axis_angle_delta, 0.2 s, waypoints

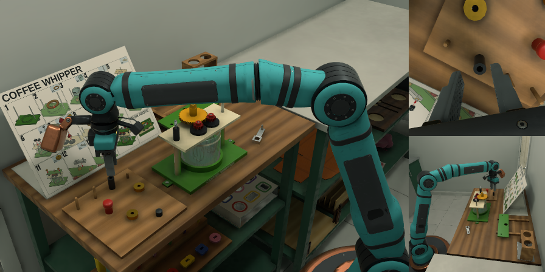R 561 597 84, 0 0 -100, -84 55 0, 34. Base. Camera -349 951 847, 66 -48 -58, -58 -81 0

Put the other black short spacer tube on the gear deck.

position: 0.1 0.6 -1.0; rotation: 0.91 -0.40 0.11 0.3
